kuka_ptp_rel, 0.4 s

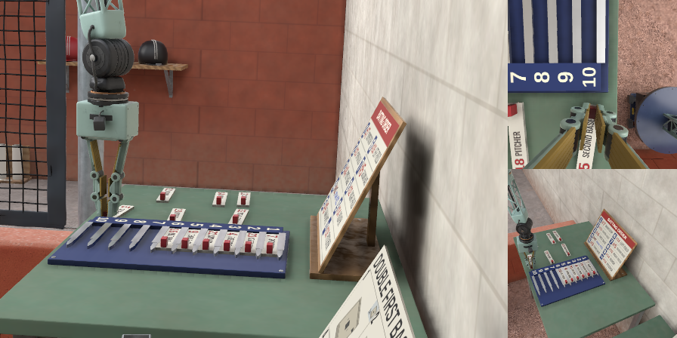R joints 26 39 129 0 12 -107, 559 -253 35, 0 0 -100, -99 14 0, 11. Torso joints 143. Camera 1005 -2039 489, -6 98 -19, 100 7 4

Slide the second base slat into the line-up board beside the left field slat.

PTP_REL {A1 0.00, A2 -0.52, A3 0.06, A4 -0.01, A5 0.42, A6 0.01}
GRIP(0.0)
